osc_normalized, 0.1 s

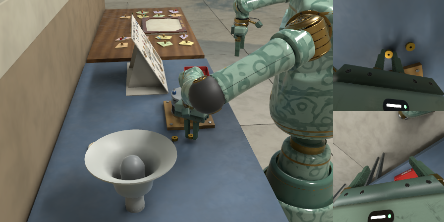R 353 -434 136, 0 0 -100, 0 100 0, 110. L 392 203 22, -1 0 -100, 99 -16 -1, 19. Base. Camera 86 1215 688, 32 -82 -47, -93 -36 -1

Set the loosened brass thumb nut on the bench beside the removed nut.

[0.000, 0.000, 0.000, 0.000, 0.000, 0.000, -1.00, 0.001, 0.000, -0.025, 0.000, 0.000, 0.000, 0.99, 0.000, 0.000, 0.000]
